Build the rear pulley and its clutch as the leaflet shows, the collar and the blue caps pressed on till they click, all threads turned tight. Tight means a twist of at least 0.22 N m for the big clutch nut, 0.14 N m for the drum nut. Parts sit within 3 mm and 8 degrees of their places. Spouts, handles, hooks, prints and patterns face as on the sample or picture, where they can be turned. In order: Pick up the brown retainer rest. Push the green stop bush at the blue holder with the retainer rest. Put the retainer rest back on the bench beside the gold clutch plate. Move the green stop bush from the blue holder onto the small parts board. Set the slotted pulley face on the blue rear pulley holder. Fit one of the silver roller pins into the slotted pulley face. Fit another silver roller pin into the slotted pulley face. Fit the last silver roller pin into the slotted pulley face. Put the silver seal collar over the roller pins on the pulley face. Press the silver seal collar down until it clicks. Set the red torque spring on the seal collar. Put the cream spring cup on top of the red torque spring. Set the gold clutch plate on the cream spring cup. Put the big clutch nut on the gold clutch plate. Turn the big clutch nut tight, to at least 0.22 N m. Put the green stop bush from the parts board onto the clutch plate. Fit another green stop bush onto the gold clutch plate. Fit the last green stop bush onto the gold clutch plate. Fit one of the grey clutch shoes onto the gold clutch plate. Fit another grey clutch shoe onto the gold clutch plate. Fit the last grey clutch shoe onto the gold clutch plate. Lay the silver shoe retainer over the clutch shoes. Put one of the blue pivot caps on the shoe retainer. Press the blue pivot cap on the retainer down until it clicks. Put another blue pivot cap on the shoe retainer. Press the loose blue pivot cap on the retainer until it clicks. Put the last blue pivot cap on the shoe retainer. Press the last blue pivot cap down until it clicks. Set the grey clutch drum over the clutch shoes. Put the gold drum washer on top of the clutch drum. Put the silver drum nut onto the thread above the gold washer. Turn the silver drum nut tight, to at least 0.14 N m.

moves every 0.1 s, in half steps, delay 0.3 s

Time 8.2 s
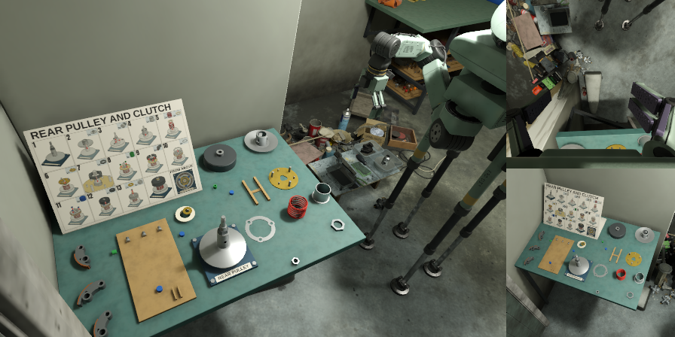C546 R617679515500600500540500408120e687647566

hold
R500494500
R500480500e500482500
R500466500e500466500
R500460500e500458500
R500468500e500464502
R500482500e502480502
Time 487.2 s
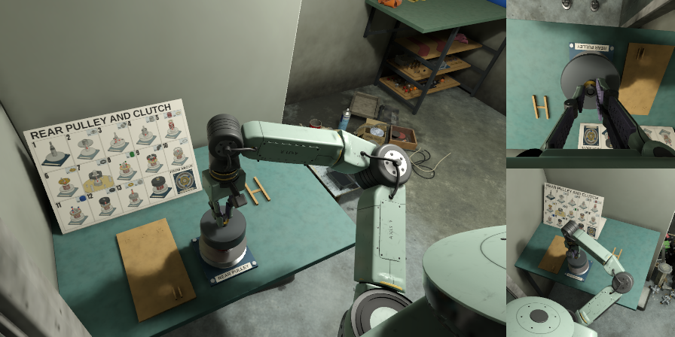C546 R494670376500600500406500467019e582629382

R502498501500534500500
R500498500500534500500
R500498500501540498500e499490496
R500498500501564498500e498502501
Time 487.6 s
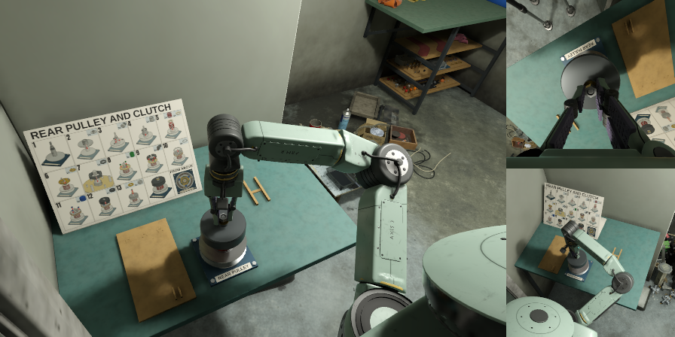C546 R494670376500600499400500505019e582629382

R502498501500590500500e499506504
R502498501500602500500e501496498
R500498500501608498500e498498499
R500498500501608498500e498498499
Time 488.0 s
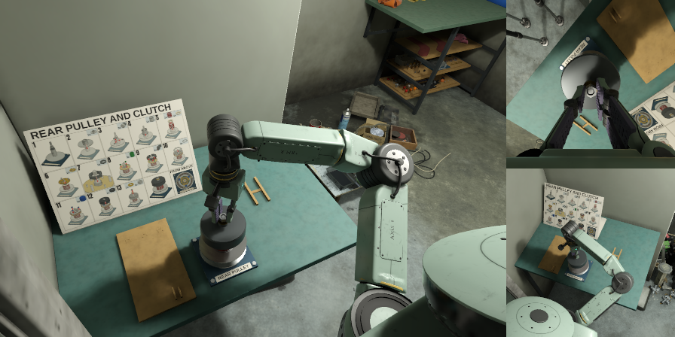C546 R494670376500600500411500545019e582629382

R500498500498606499500e500498500
R502498501500606500500e500500500
R500498500501606498500e499496498
R500498500499606498500e498500499
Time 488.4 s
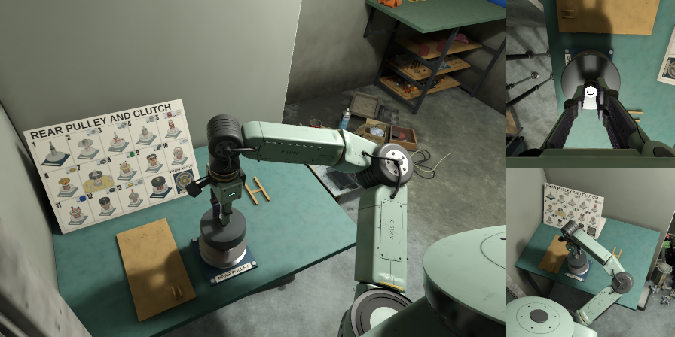C546 R494670376500600500471500596019e582629381

R500498500500606500500e501496498
R502498501500604500500e501498498
R502498501500606500500e496508505
R500498500501608498500e498502501
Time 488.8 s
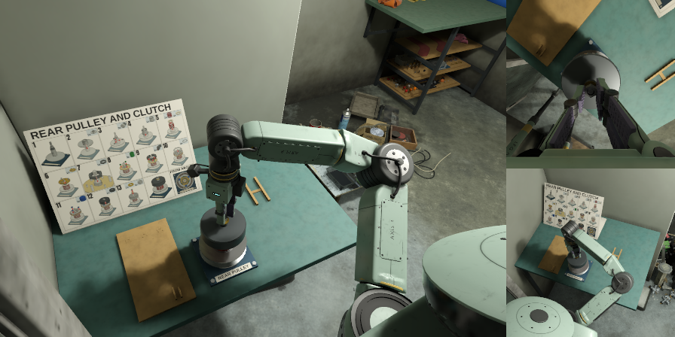C546 R494670376500600500549500587019e582628381

R500498500501604498500e498498499
R500498500500604500500e499502502
R501498502500606500500e501496498
R501498502501606498500e498498499
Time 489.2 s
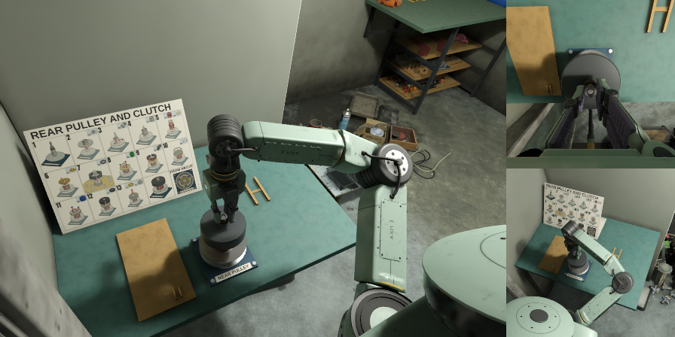C546 R494670376500600500597500525019e582629382

R502498501501600498500e499492496
R500498500500560500500
R502498501500522500500
hold
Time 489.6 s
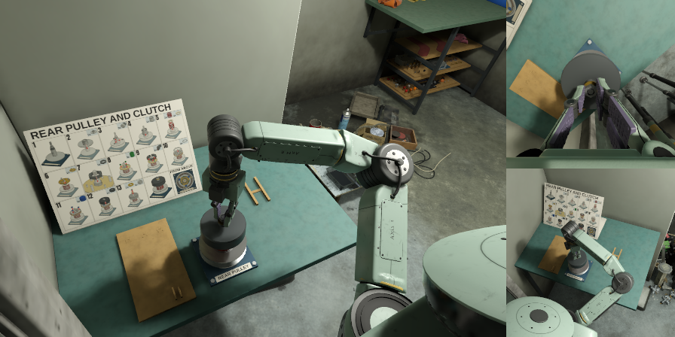C546 R494670376500600500586500449019e582628381

hold
R501498502500500500510
R500500500500500500509
R500500500
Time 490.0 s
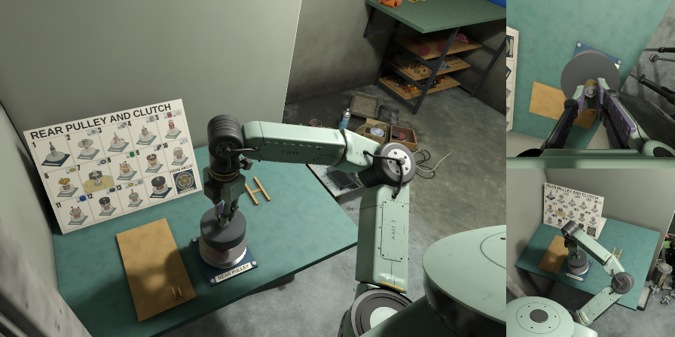C546 R494670376500600500575500434019e583627381

R500500500500492500500
R500500500500454500500
R500500500500414500500
R500502500500400500500
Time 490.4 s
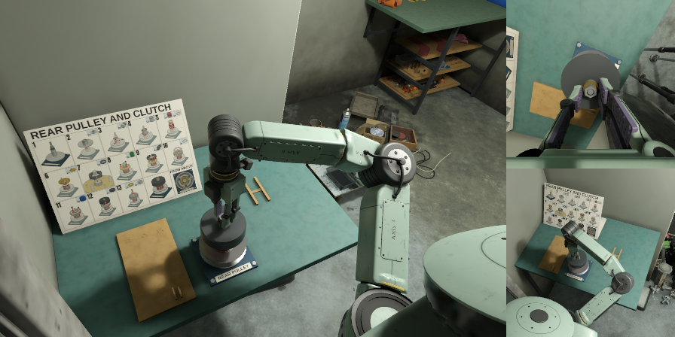C546 R494670376500600500576500435028e583628381

R500502500500394500500
R500500500500394500500e490524512
R498500499500394500500e494510505
R500500500500394500500e498498499
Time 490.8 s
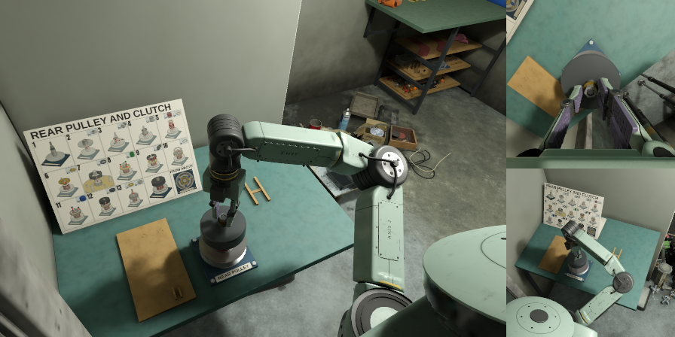C546 R494670376500600500600500490028e580636385

R500500500500392500500e498504501
R500500500500394500500e500500500
R500500500499394502500e502496499
R500498500499396502500e502500501
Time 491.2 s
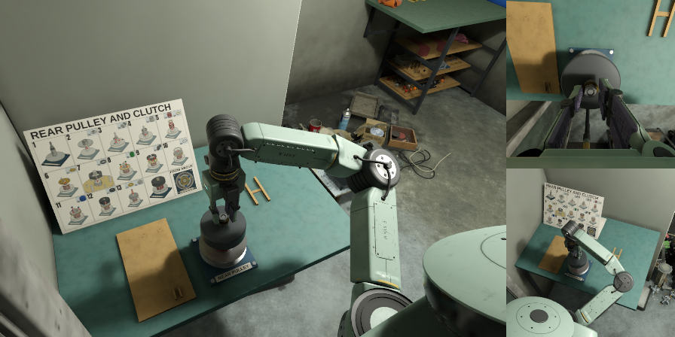C546 R494670376500600500569500573028e579637386

R500500500500394500500e502496499
R500500500500396500500e498504501
R500500500500392500500e500502500
R500500500499394502500e502502501
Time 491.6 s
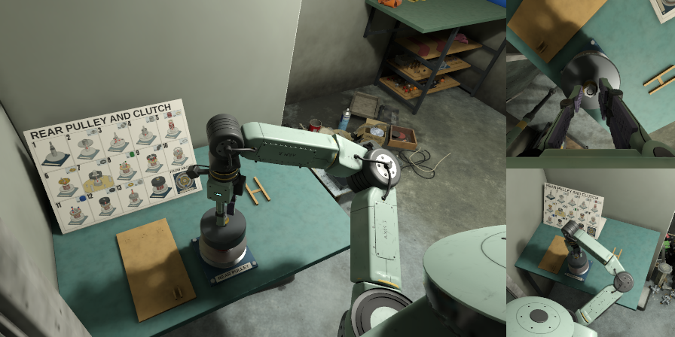C546 R494670376500600499506501600028e579637386

R500500500499394502500e502498499
R500500500500394500500e503494497
R500500500500394500500e500500500
R500500500500394500500e499502502
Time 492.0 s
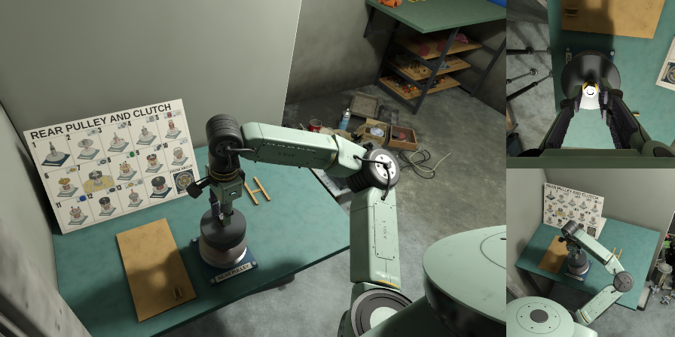C546 R494670376500600499432500573028e579637386

R500500500499392502500e499504502
R500500500499396502500e502498499
R500500500500394500500e499506502
R500500500502396501500e500500500
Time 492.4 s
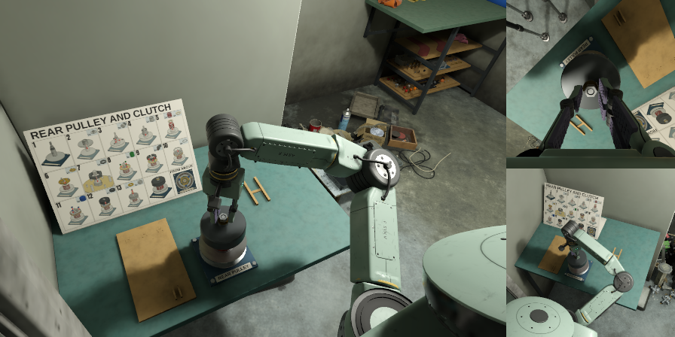C546 R494670376500600499400500501028e579637386

R500500500500394500500e500500500
R502500501500394500500e502498499
R500500500499400502500
R500500500500438500500
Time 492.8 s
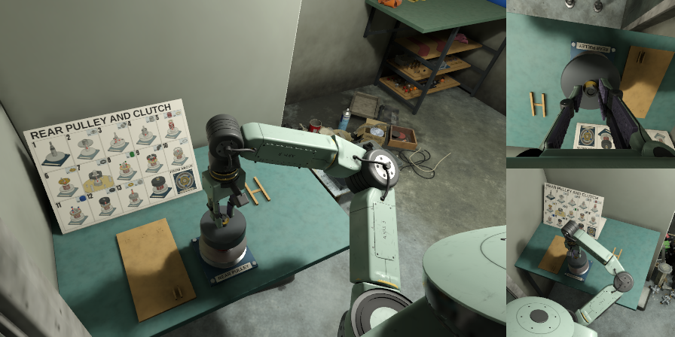C546 R494670376500600500430500429028e579637386

hold
R500500500500498500500
R500500500500500500485
hold
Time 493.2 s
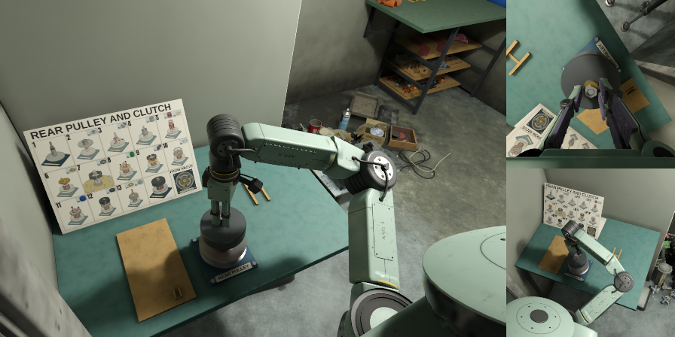C546 R494670376500600500480500402028e578640387

hold
hold
hold
hold
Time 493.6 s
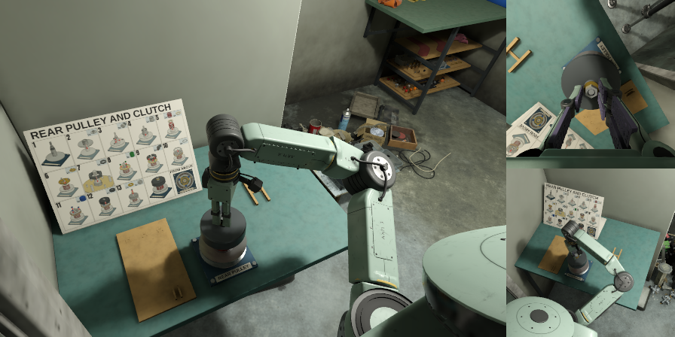C546 R494670376500600500481500402021e578640387

R499498502500508500492
R499498502500546500500e514474490
R499498502500586500500
R499498502500604500500
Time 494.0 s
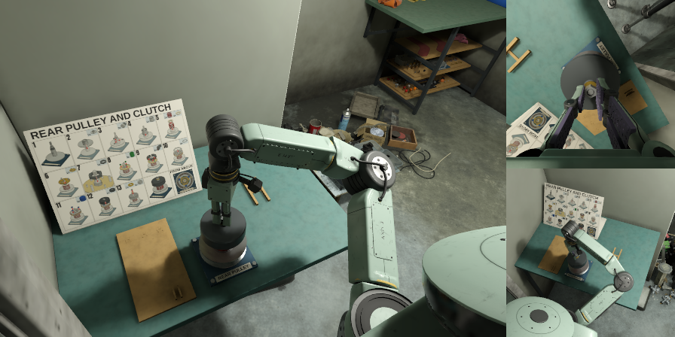C546 R494670376500600499480500402019e578640387

R499498502500608500500
R499498502501606498500e509468484
R499498502501604498500e505480489
R499498502501580498500
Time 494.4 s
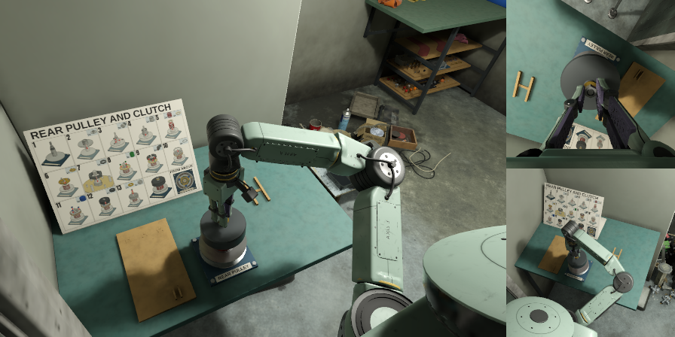C546 R494670376500600499427499432019e582631383

R501498502502550501500e500500500
R501498502502540501500e498512508
R501498502501536498500
R499498502500536500500
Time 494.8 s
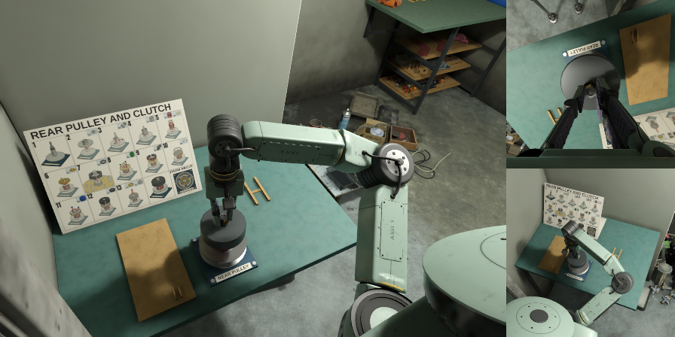C546 R494670376500600499400500491019e582629381

R501498502500542500500e502492494
R501498502501566498500e498500499
R501498502501594498500e497504503
R501498502501606498500e499504502
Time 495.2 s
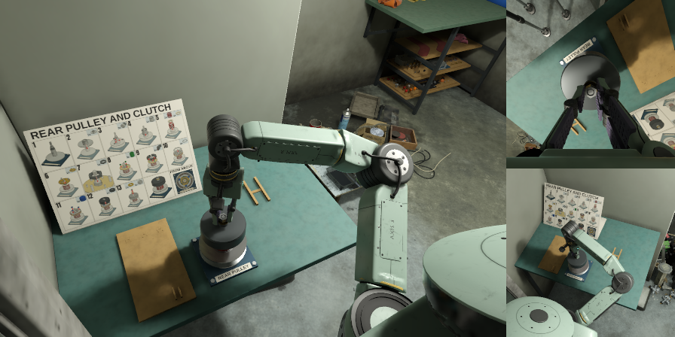C546 R494670376500600499402500518019e582628381

R501498502501608498500e498504501
R501498502501606498500e498502501
R502498501501608498500e501496498
R502498501501608498500e499502502
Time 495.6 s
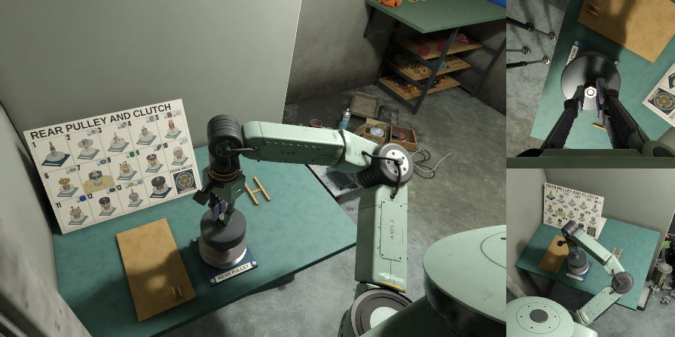C546 R494670376500600499443500582019e582629382

R502498501501610498500e500498500
R502498501501608498500e499496498
R502498501499604498500e498500499
R502498501499604498500e501494498
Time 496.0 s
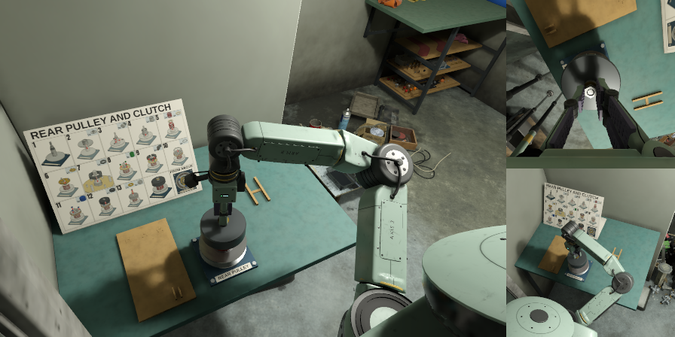C546 R494670376500600500511500599019e582629382

R502498501501606498500e500500500
R502498501501606498500e501498498
R502498501501604498500e501496498
R502498501501606498500e499500502
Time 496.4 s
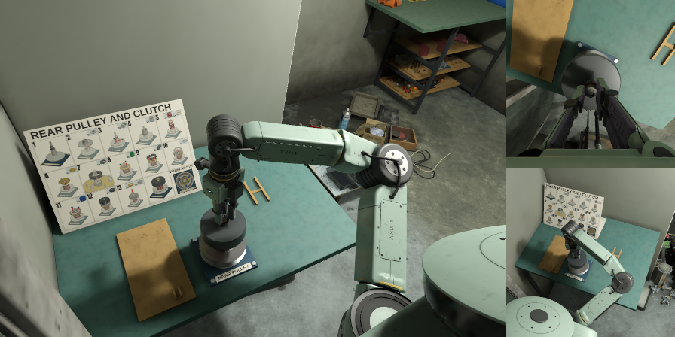C546 R494670376500600500579500561019e582629382

R500498500501608498500e501496498
R500498500501606498500e498500499
R500498500500598500500e501492496
R500498500500560500500
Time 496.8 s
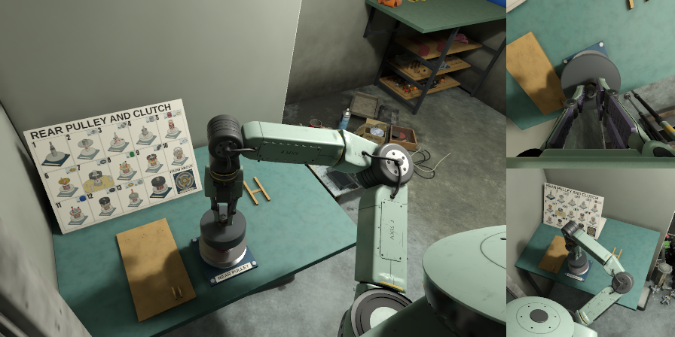C546 R494670376500600500599500485019e582629381

R500498500500522500500
hold
hold
hold
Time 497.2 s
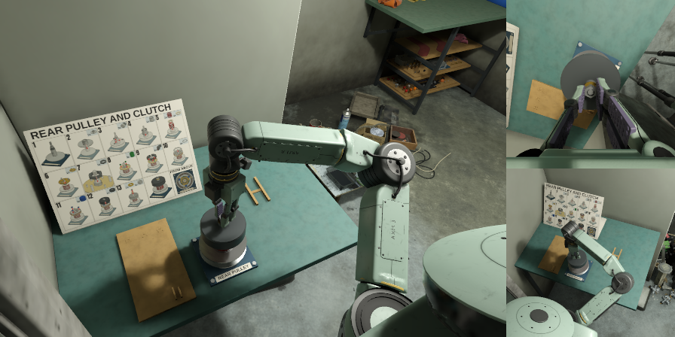C546 R494670376500600500575500434019e583627381

hold
R500496500
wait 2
R500496500500500500510
R500496500500500500509
hold
R500502500500492500500
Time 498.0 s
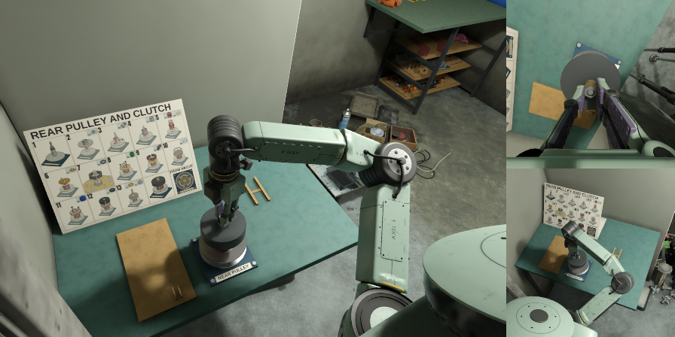C546 R494670376500600500575500434020e583627380

R500502500500456500500
R500500500500416500500
R500500500500396500500e484552526
R500502500500394500500
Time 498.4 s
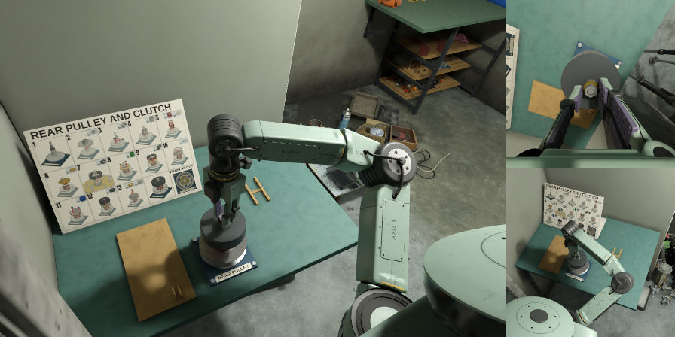C546 R494670376500600500583500445028e582628381

R500502500500394500500e493522510
R500500500500396500500e495506503
R500498500500392500500e500500500
R500500500500394500500e500500500
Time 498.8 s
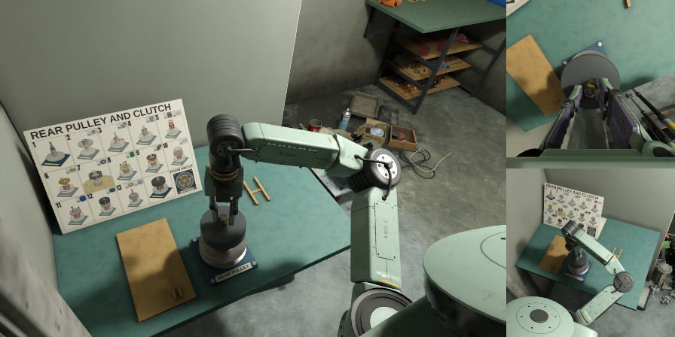C546 R494670376500600500598500520028e580637386

R500500500500394500500e502498499
R500500500499394502500e503494497
R500500500499396502500e500500500
R500500500500392500500e499502502
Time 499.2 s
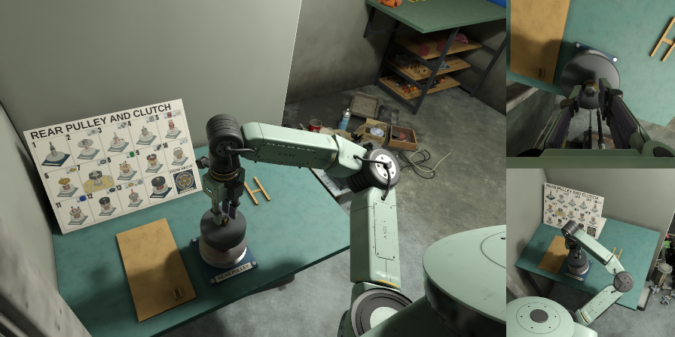C546 R494670376500600500552500585028e579637386

R500500500500394500500e499504502
R500500500500396500500e501496498
R500500500500396500500e501498498
R500500500499394502500e502498499
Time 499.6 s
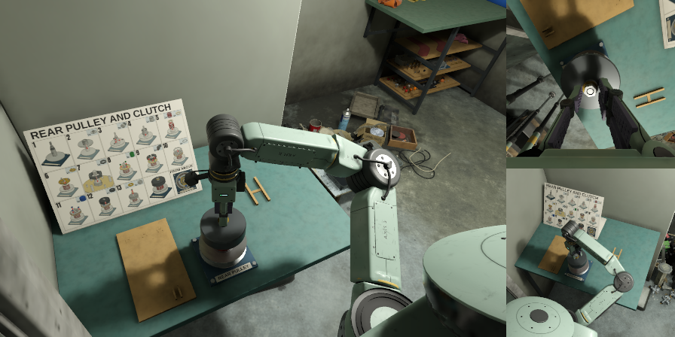C546 R494670376500600500474500597028e579637386

R500500500499392502500e499506502
R500500500500396500500e499502502
R500500500500396500500e501496498
R500500500500394500500e500500500
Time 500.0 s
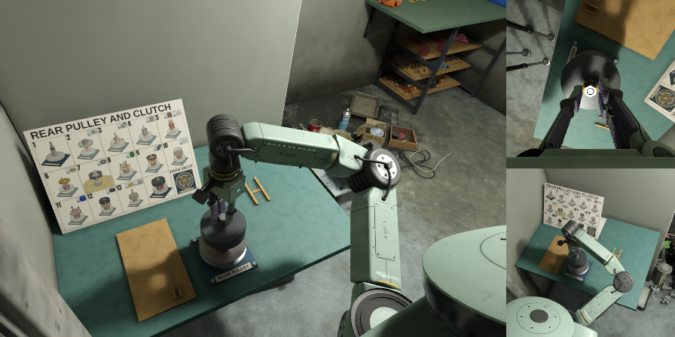C546 R494670376500600500413500549028e579637386

R500500500500392500500e502496499
R500500500499396502500e499504502
R500500500499394502500e502502501
R500500500500394500500e497508503
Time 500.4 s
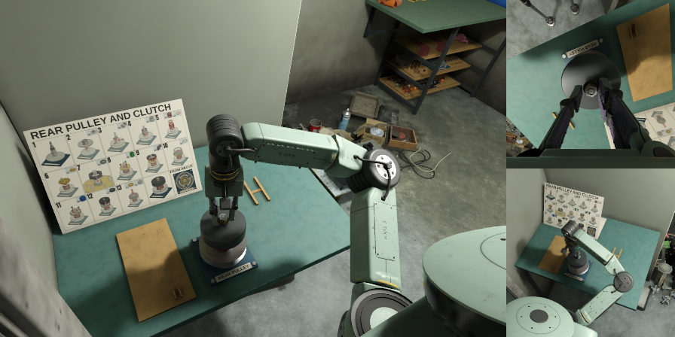C546 R494670376500600500408500461028e579637385

R500500500502396501500e498498499
R500500500500402500500
R500500500500440500500e496512505
R498500499500478500500
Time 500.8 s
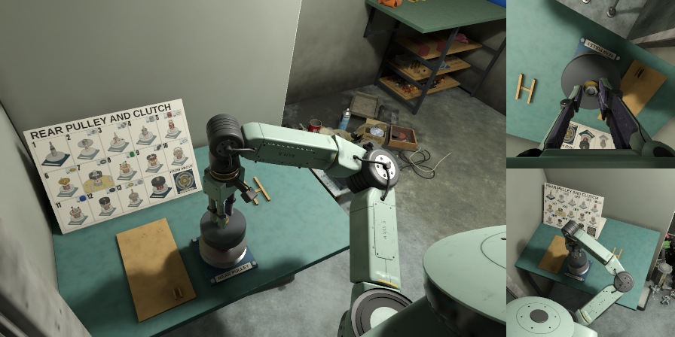C546 R494670376500600500455500411028e579638386

R500500500
R500500500500500500485
hold
hold
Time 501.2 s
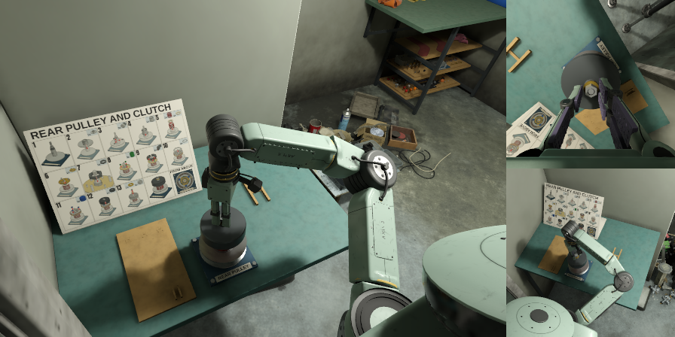C546 R494670376500600500480500402028e578639386

hold
hold
hold
R502500501500508500492
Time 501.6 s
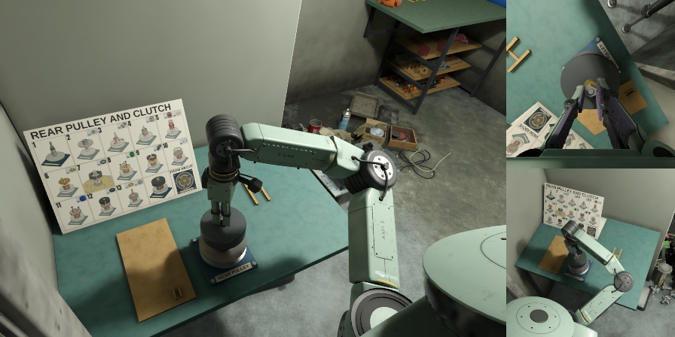C546 R494670376500600500481500402019e578639386

R502500501500546500500
R502500501500584500500
R502500501500602500500e515452477
R502500501501600498500
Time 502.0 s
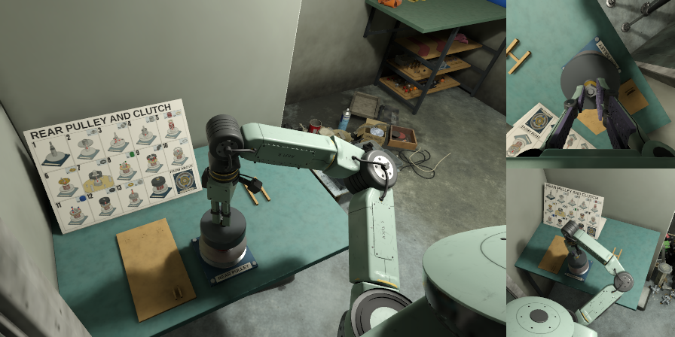C546 R494670376500600500466500406019e579638386

R502498501501578498500
R502498501500550500500
R502498501500538500500e501496498
R500498500500536500500e496510505
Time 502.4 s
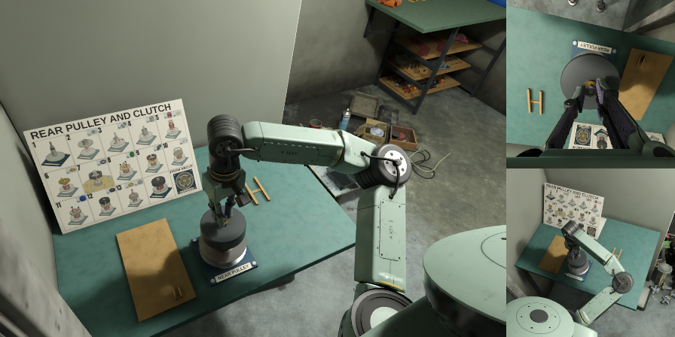C546 R494670376500600500414500449019e582629382

R500498500500536500500
R500498500500542500500e498498499
R502498501501566498500e497504503
R502498501501586498500e498502501
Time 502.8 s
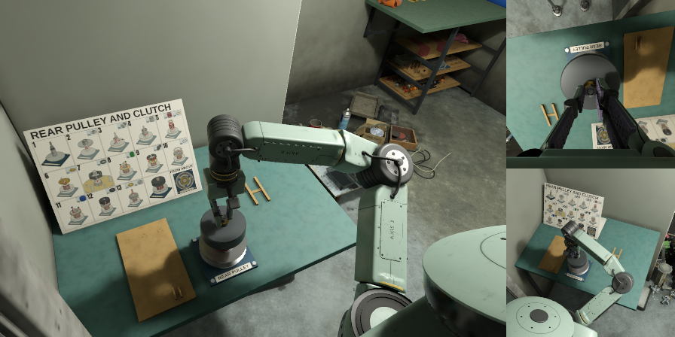C546 R494670376500600500403500475019e582629381

R502498501500572500500e497506503
R500498500500550500500
R500498500500538500500
R500498500500536500500
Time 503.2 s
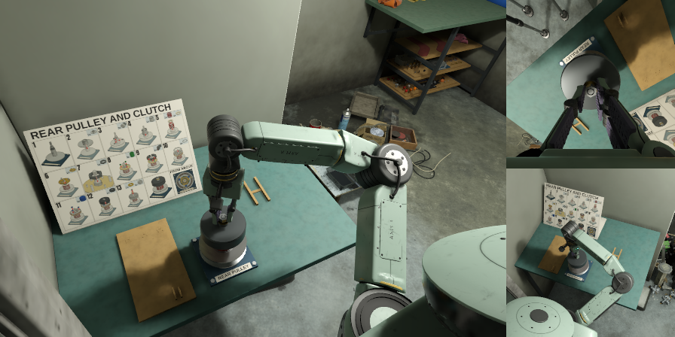C546 R494670376500600500404500527019e582630382

R502498501500534500500e498502501
R502498501500540500500e498514508
R500498500498564499500e498502501
R500498500499590498500e499496498
